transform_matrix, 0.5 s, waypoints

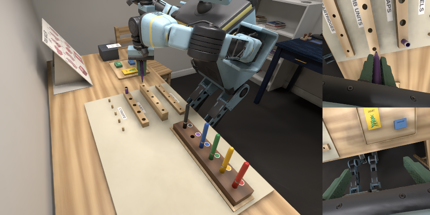R 339 -208 245, 0 0 -100, 0 -100 0, 110. L 476 33 128, 0 -1 -100, 91 -42 1, 14. Base. Camera 759 741 534, -38 -68 -63, -88 47 2
right matrix: 1.000 -0.001 0.001 0.339 -0.001 -1.000 0.000 -0.208 0.001 0.000 -1.000 0.245; gripper: 0.110
left matrix: 0.423 0.906 0.001 0.476 0.906 -0.423 -0.013 0.033 -0.011 0.007 -1.000 0.128; gripper: 0.014
base: 0.000 0.000 0.000

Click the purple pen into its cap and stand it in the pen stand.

right matrix: 1.000 -0.001 0.000 0.340 -0.001 -1.000 0.000 -0.207 0.000 0.000 -1.000 0.245
left matrix: 0.956 0.292 0.002 0.536 0.292 -0.956 -0.015 0.032 -0.002 0.015 -1.000 0.145; gripper: 0.000
